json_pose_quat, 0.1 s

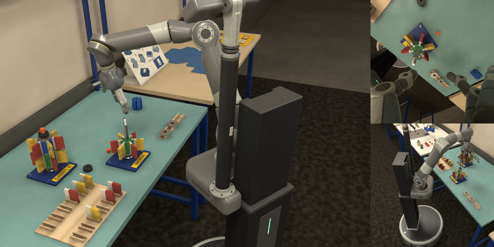R 495 260 260, 7 -23 -97, 99 -11 9, 71, tips 0 -48 176, 30 125 157, 0 46 178, -30 124 157. Base. Camera -800 831 986, 70 -49 -51, -58 -82 -1
{"arm": {"position": [0.495, 0.260, 0.260], "rotation": [0.108, 0.744, 0.658, -0.051], "gripper": 0.071, "thumb": [0.000, -0.048, 0.176], "index": [0.030, 0.125, 0.157], "middle": [0.000, 0.046, 0.178], "ring": [-0.030, 0.124, 0.157]}, "base": [0.000, 0.000, 0.000]}

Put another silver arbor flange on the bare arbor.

{"arm": {"position": [0.499, 0.211, 0.238], "rotation": [0.114, 0.687, 0.715, -0.056], "thumb": [0.000, -0.049, 0.176]}}
